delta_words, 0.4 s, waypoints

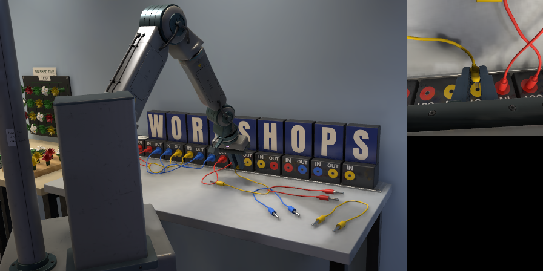R 95 440 1403, 25 88 41, -84 -1 54, 13. Base. Camera 1371, -1 23 97, 100 5 0

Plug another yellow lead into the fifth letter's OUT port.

R down 1 away 2 tipaway 0 close 12 B500500500
